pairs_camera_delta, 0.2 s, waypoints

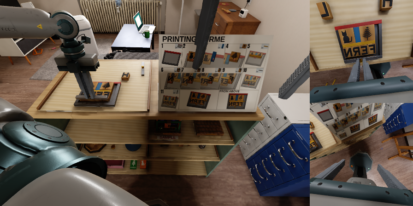R 139 -50 234, 0 68 73, 83 41 -38, 128. L -270 -34 583, 0 77 63, 100 1 -1, 12. Base. Camera 471, 0 -68 -73

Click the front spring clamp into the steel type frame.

R: position x=+0 y=+0 z=+0 rotation rx=-0.1 ry=+0.0 rz=+0.0 | L: position x=+1 y=+3 z=+4 grip=-5 | base forward=+0 left=+0 turn_left=+0.0
